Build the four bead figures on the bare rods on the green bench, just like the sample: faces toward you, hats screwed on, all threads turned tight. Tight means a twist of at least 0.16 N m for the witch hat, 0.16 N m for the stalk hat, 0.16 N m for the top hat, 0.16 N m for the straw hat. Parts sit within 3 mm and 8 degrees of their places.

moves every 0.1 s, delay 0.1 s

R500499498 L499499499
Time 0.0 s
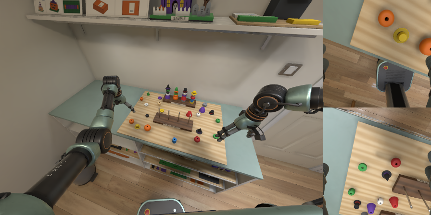C544 R583613319500600500400500494126t500425646i512574647m488574647e625514264 L431638380500600500600500506126t500575645i512426647m488426647e435596302

R499500498
R497502500501499502500
R493507502502497505500
R488513504504495508500 L500499498
R484518506506493511500
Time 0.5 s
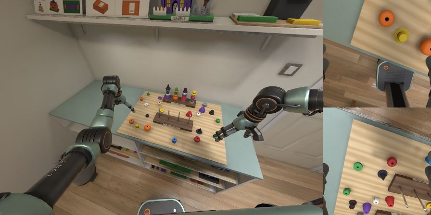C544 R581616320495600502401495491126t500425646i512574647m488574647e626516264 L431638380500600500600500506126t500575645i512426647m488426647e435595302

R480521508508492514500
R476523509511491517500
R475523509513491518500
R474522509515492518500
R476520509518494518500
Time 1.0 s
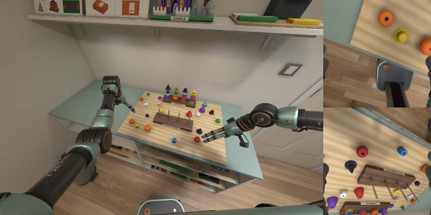C544 R568628326465592517409470472126t500425646i512574647m488574647e632532263 L431638380500600500600500506126t500575645i512426647m488426647e435596302

R478518508520495518500
R482516506522497516500e508543481
R488514504524501514500e506540478
R494510502524504512500e503540472
R500507500524506509500e501538468
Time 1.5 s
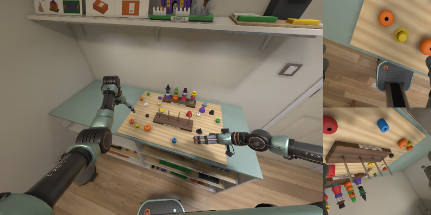C544 R558638331439565546421460453126t500425646i512574647m488574647e637554254 L431638380500600500600500506126t500575645i512426647m488426647e435596302

R506505497522507505500
R510504494521509503500
R514502492520511501500
R516501489518511499500
R516500488514510498500
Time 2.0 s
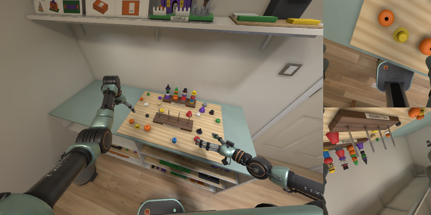C544 R564640330446536576416473452126t500425646i512574647m488574647e636572236 L431638380500600500600500506126t500575645i512426647m488426647e435596302

R515500489511509497500
R513500490509508497500
R509500492507506498500
R505499494504504499500
hold
